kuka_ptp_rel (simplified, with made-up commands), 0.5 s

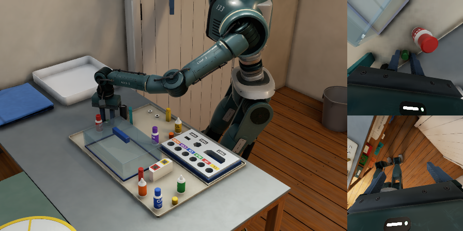R joints -7 118 27 128 124 -87 46, 306 -294 350, 0 0 -100, 0 -100 0, 110. L joints 57 19 -56 53 52 -87 100, 583 197 25, 0 0 -100, 96 -27 0, 28. Torso joints 438. Base. Camera 353 1710 985, -2 -85 -53, -100 3 0

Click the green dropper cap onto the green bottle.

R: PTP_REL {A1 0.06, A2 -0.03, A3 0.00, A4 0.06, A5 0.00, A6 -0.02, A7 0.04}
L: PTP_REL {A1 0.50, A2 1.09, A3 0.56, A4 2.71, A5 0.36, A6 -2.18, A7 0.92}
L: GRIP(0.0)
